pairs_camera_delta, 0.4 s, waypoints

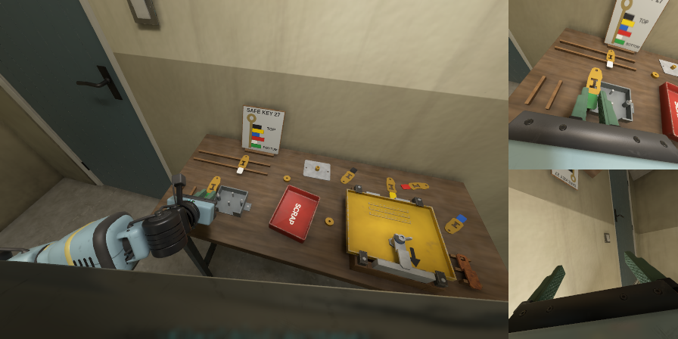R 137 -242 215, -57 -32 76, -77 54 -35, 110. L -136 73 593, 18 -24 95, 98 17 -14, 19. Base. Camera 1421, 0 -66 -75

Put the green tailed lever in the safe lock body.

R: position x=+0 y=+0 z=+0 | L: position x=+45 y=+33 z=-6 rotation rx=+0.0 ry=+2.1 rz=+1.7 grip=-19 | base forward=+0 left=+0 turn_left=+0.0
